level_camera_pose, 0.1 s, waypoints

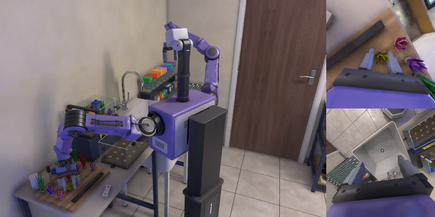R 48 391 1681, 0 100 0, -72 0 -70, 94. L -498 899 997, 12 94 -30, -93 0 -36, 38. Base. Camera 929, 0 41 91, 100 1 0
R512598670500600500428500430094 L375725499512594470407500464038 B500500500

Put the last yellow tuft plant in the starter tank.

L381710505512595470407500463034
